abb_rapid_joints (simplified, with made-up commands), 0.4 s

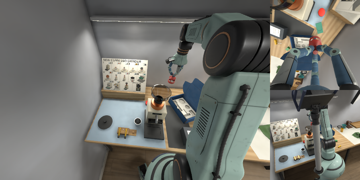R joints 27 18 81 3 75 -2, 463 -226 1179, 1 -1 -100, 90 -43 1, 8, tips 0 -11 146, 11 7 147, -11 6 146. Torso joints 304. Base. Camera 47 187 1557, 66 -20 -72, -29 -96 0
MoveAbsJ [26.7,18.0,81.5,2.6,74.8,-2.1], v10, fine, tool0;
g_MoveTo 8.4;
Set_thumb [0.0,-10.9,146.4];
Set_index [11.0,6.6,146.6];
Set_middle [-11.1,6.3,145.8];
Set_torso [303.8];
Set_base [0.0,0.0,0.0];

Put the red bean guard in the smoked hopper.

MoveAbsJ [22.6,7.1,85.2,2.2,82.2,2.4], v300, fine, tool0;
g_MoveTo 0.0;
Set_thumb [0.0,-0.1,140.6];
Set_index [-3.0,-3.0,137.7];
Set_middle [1.5,-0.5,138.2];
Set_base [-0.2,0.0,0.0];
